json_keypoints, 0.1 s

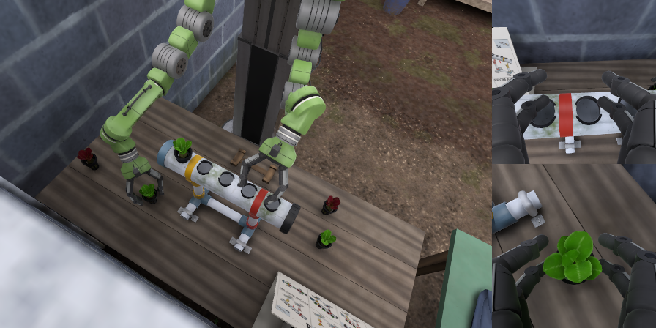R 709 -69 868, 32 56 -77, 87 -50 0, 59, tips 19 -38 146, 18 37 146, -18 37 146, -18 -37 146. L 627 283 1144, 78 -8 -62, -10 -99 0, 65, tips 18 41 146, 18 -41 146, -18 -40 146, -18 41 146. Base. Camera 935 349 1825, -46 -16 -87, -46 88 8
{"right": {"points": [670.7, -135.4, 960.1, 674.7, -48.7, 868.3, 743.2, -88.4, 867.9], "thumb": [18.6, -38.0, 146.4], "index": [18.4, 37.2, 146.4], "middle": [-18.4, 37.4, 146.3], "ring": [-18.4, -37.1, 146.2]}, "left": {"points": [533.4, 292.7, 1218.1, 623.0, 240.6, 1144.1, 631.7, 325.6, 1144.1], "thumb": [18.2, 40.8, 146.3], "index": [18.4, -40.6, 146.3], "middle": [-18.4, -40.2, 146.2], "ring": [-18.4, 40.5, 146.2]}, "base": [0.0, 0.0, 0.000]}

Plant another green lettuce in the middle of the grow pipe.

{"right": {"points": [671.9, -133.0, 958.6, 675.5, -45.9, 866.7, 745.7, -86.7, 866.6], "thumb": [18.6, -38.9, 146.9], "index": [18.4, 38.9, 146.9], "middle": [-18.4, 38.1, 146.8], "ring": [-18.4, -38.7, 146.6]}, "left": {"points": [533.4, 292.5, 1218.1, 623.0, 240.2, 1144.1, 631.8, 325.5, 1144.1], "thumb": [18.1, 41.4, 146.2], "index": [18.4, -41.5, 146.3], "middle": [-18.4, -40.5, 146.2], "ring": [-18.4, 41.0, 146.0]}, "base": [0.0, -0.1, 0.000]}
